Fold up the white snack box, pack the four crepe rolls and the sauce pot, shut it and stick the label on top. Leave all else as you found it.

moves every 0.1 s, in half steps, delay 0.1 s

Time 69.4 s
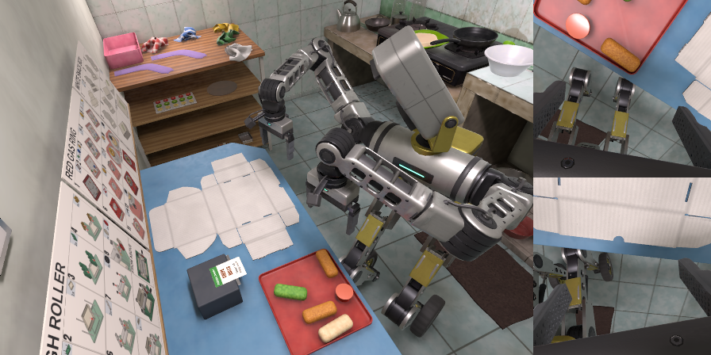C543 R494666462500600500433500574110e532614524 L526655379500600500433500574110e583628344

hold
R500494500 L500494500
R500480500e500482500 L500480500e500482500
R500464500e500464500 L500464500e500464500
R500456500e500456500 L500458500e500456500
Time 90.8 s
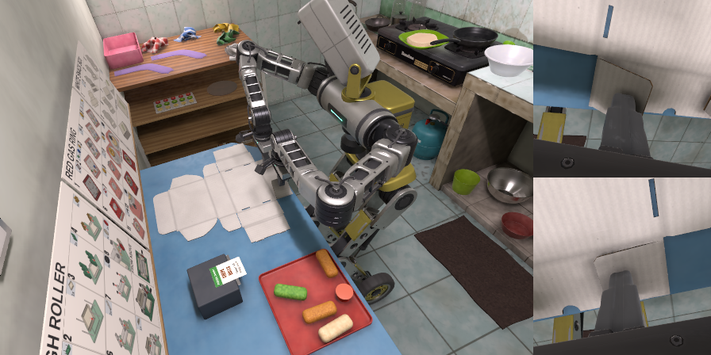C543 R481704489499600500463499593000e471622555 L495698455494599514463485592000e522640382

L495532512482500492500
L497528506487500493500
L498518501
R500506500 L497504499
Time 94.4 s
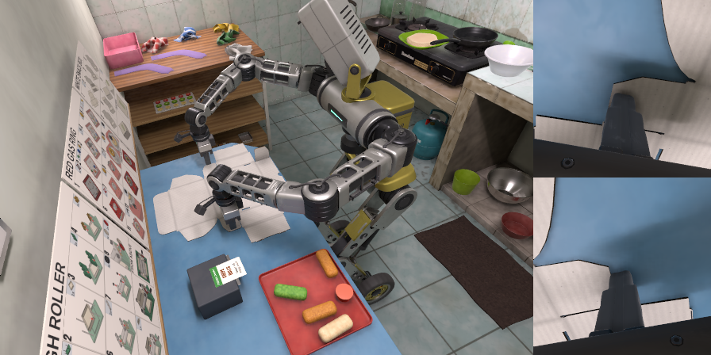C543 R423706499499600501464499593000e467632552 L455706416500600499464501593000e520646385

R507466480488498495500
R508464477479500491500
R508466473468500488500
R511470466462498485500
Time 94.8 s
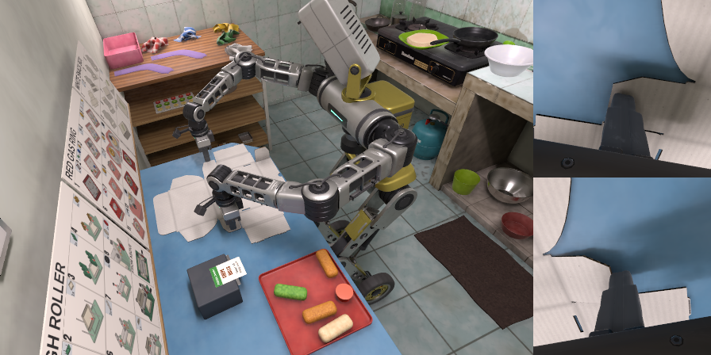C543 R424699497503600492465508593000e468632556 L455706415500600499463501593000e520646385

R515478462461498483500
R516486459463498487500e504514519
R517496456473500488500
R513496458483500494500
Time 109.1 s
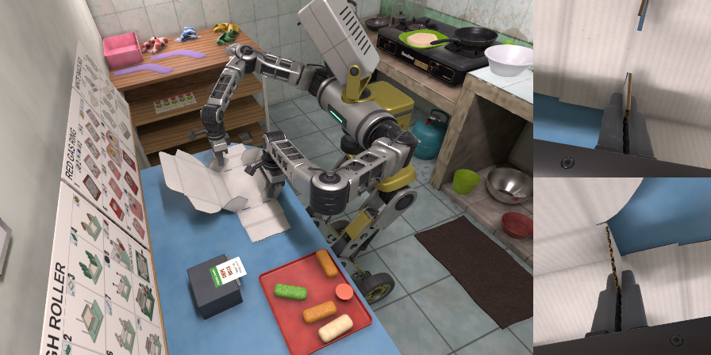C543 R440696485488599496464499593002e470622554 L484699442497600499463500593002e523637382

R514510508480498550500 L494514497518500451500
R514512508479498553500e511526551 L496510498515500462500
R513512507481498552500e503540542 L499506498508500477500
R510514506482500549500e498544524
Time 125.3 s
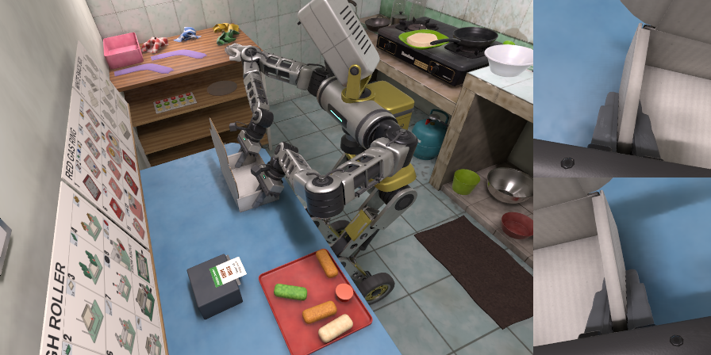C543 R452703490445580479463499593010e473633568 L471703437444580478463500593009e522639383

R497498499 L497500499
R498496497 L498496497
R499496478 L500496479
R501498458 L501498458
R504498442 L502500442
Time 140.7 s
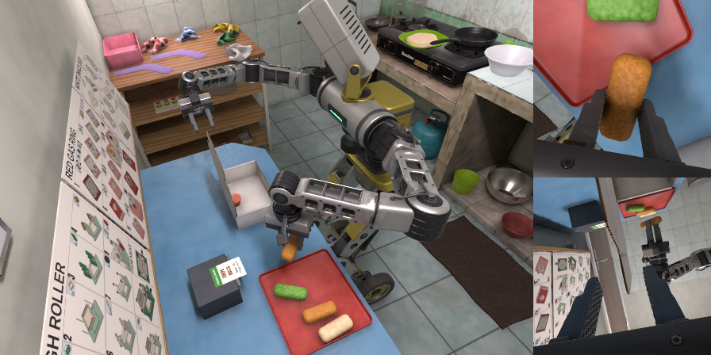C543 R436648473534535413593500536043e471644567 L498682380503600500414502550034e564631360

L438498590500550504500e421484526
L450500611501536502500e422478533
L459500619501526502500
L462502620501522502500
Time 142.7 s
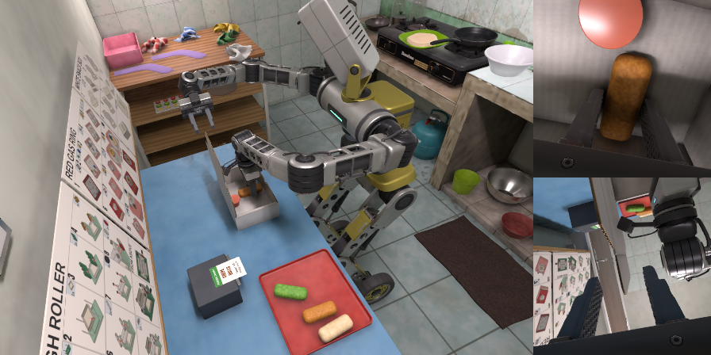C543 R436648473534535413593500536043e471644567 L469703454499600500464500593041e513635398

L501466502
L502434499
L502414495
L504414486500500500503
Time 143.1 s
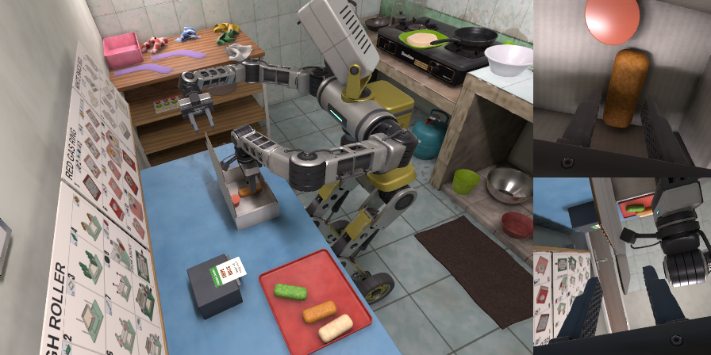C543 R436648473534535413593500536043e471644567 L469694454499600500465500593041e514629397

L510440460499500503500
L520472429498502505504
L526490400497504506500
L530494382496504509503e575494414
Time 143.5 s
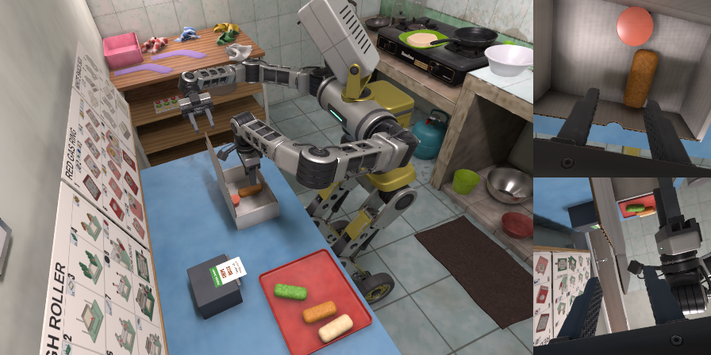C543 R436648473534535413593500536043e471644567 L473683439495600499466499594046e523625386

L532496374495504512500e587498414
L535496375497506511503e594510419
L538498375496506509500e595514432
L539498377495506507500
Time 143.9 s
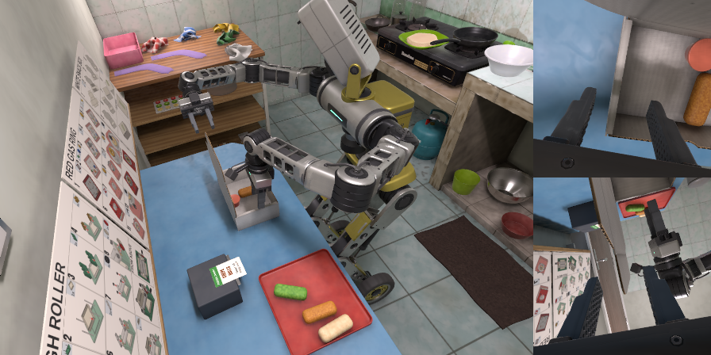C543 R436648473534535413593500536043e471644567 L480682415488599497469499595052e544627368

L544500379496508505500
L549504380498510504500
L553508383499512503500
L557508385500512500500
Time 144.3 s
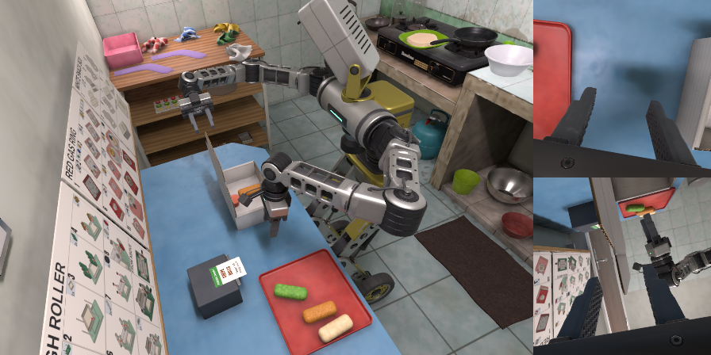C543 R436648473534535413593500536043e471644567 L491682385483598497477499597052e567633359

L560508386499512498500
L558508391497512499500
L550508410498510501500
L536506434500508500500
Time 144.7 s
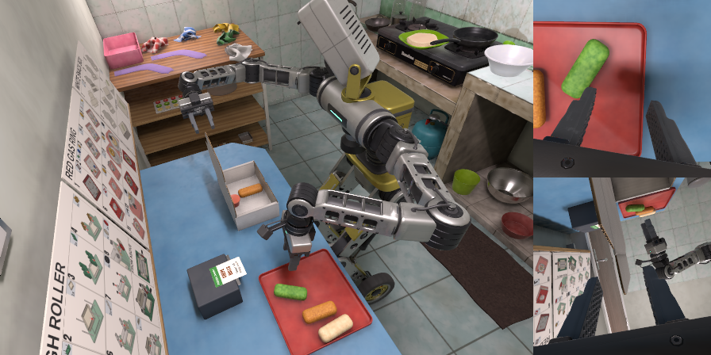C543 R436648473534535413593500536043e471644567 L504684362482598498486500599052e585640357

L519504464
hold
hold
hold
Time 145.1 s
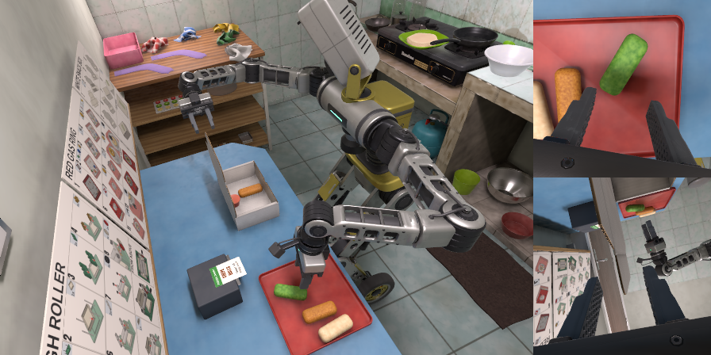C543 R436648473534535413593500536043e471644567 L506685358482598498487500599052e587641357

L500500500
L497504499497502499500
L486522499490504499500e484490500
L472544500485506497500
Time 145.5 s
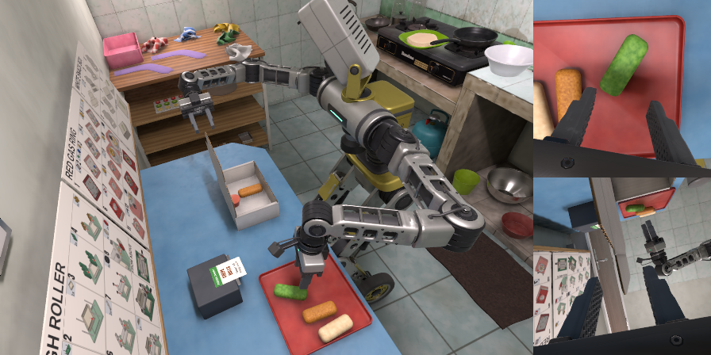C543 R436648473534535413593500536043e471644567 L505687358483598495489503599052e586640357

L470558496486506499500
L476566495488504500500
L483560494493502499500
L488548495
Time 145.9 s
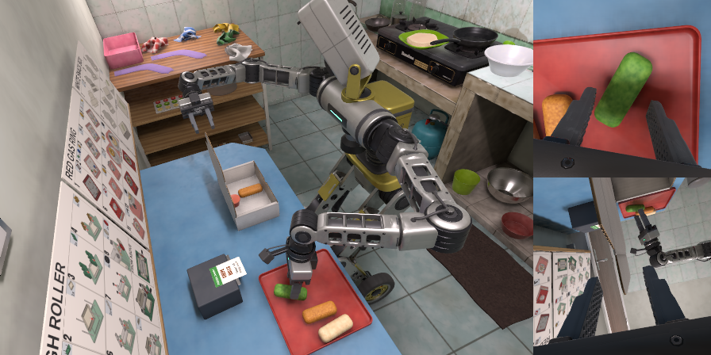C543 R436648473534535413593500536043e471644567 L500700357484598487492512599052e580641357

L495528496
hold
L500500500
L500500500498500501497
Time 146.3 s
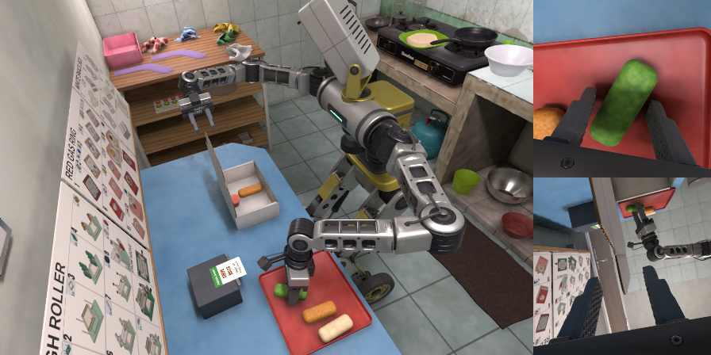C543 R436648473534535413593500536043e471644567 L499704356484598487492512599051e579642357

L500500500
L500500500500500500497
hold
L500500500500500500497
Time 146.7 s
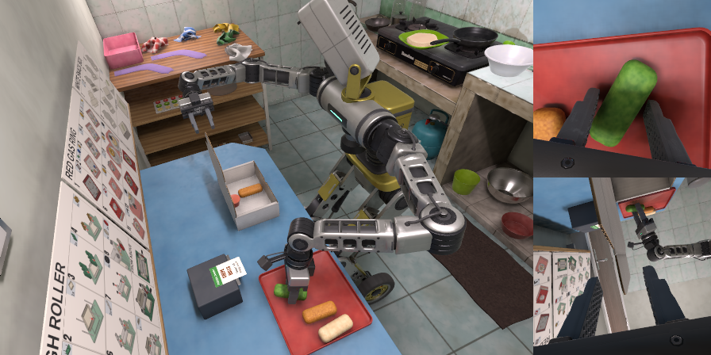C543 R436648473534535413593500536043e471644567 L499704356484598486492512599043e579642357

hold
L500500500500500500497
hold
L500500500500500500497
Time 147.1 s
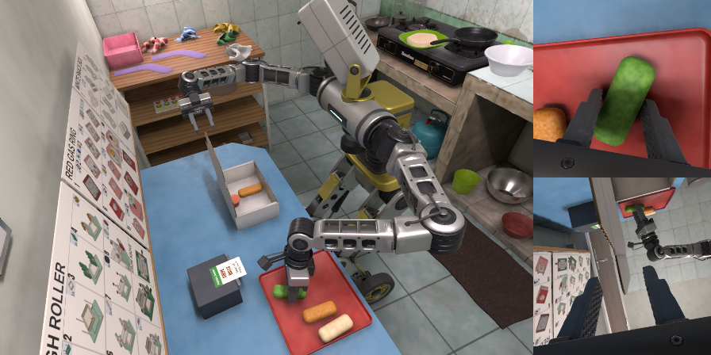C543 R436648473534535413593500536043e471644567 L499704356484598486492513599037e579642357

hold
L500500500500500500497
hold
L500500500500500500497
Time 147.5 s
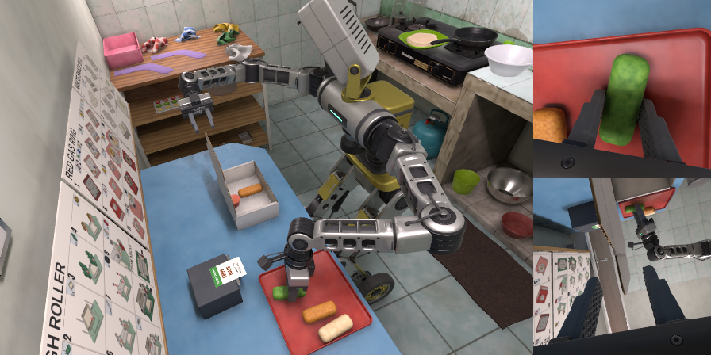C543 R436648473534535413593500536043e471644567 L499704356484598486492513599034e579642357

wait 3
L500466500
L499432503
L493406520503498501500
L484404541504494500500
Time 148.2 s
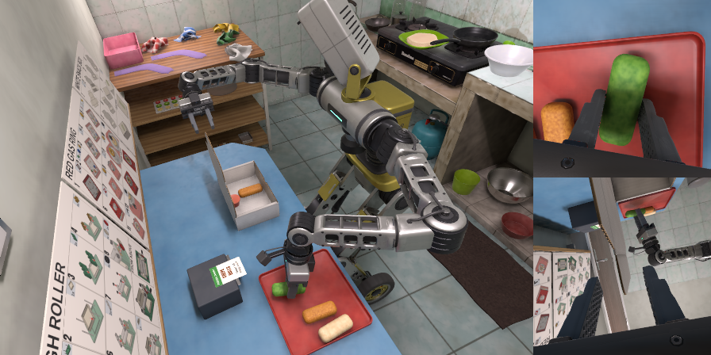C543 R436648473534535413593500536043e471644567 L499694357484598486492512599034e579639357

L472432576505490502500e457466506
L462470607508486502500
L457492619510482501500
L458498620510482501500
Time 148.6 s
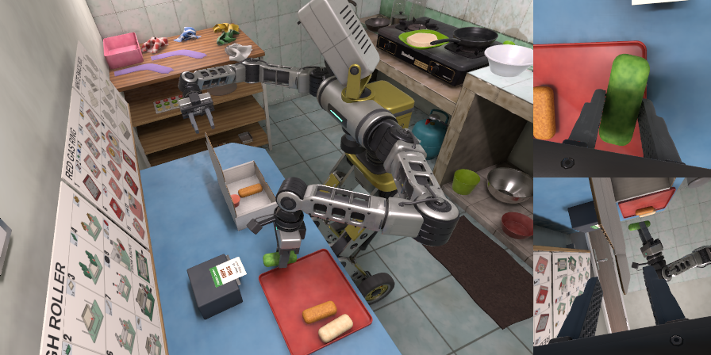C543 R436648473534535413593500536043e471644567 L492682375483598490483507598034e567633359

L459498622510486501500
L460500621507486501500e417474531
L461500623505488502500e412472540
L464500624504490502500e412478547
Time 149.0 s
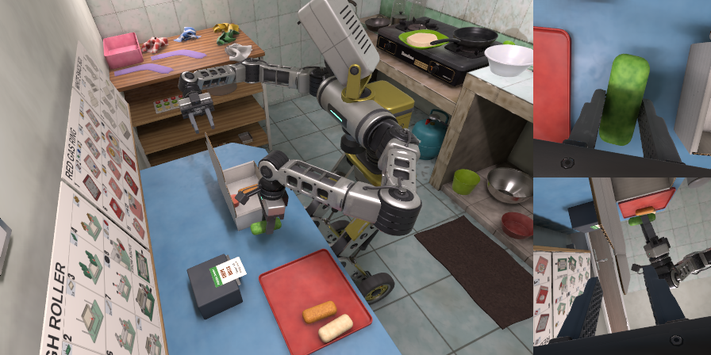C543 R436648473534535413593500536043e471644567 L482681405484598494471501596034e548628365

L468502622503492501500e412482556
L468502619503492501500e414484567
L469502616501492502500e420484573
L474508604500494500500
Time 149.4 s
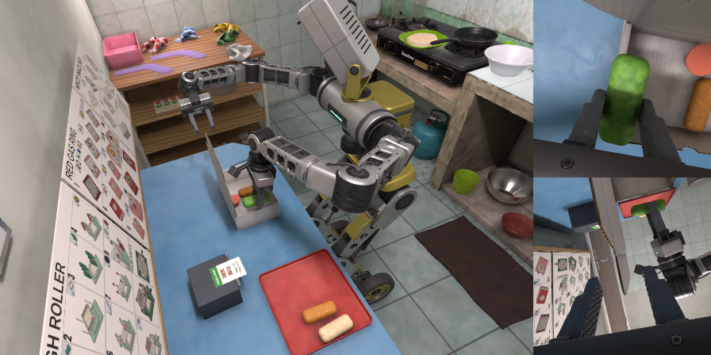C543 R436648473534535413593500536043e471644567 L476682429484598494465500594034e529624380

L483532572500496500500
L490556535
L497568511
L499566503
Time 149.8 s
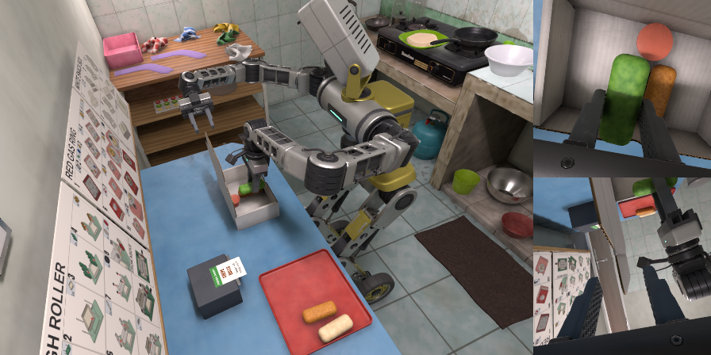C543 R436648473534535413593500536043e471644567 L472690442484598493463501593034e521628387

L500560500
L499552498
L500532500
L500512500500500500508
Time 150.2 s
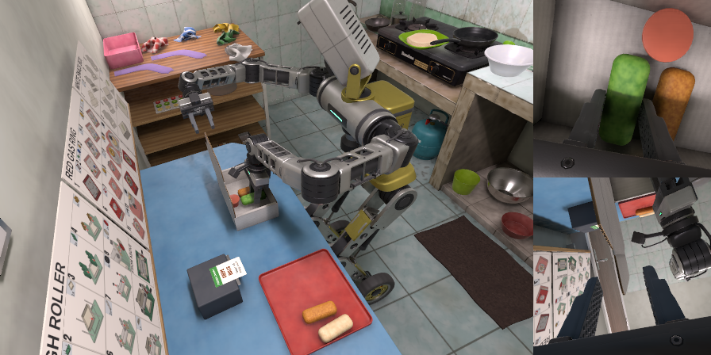C543 R436648473534535413593500536043e471644567 L472703442484598493463500593034e520634387

hold
hold
hold
L500494500
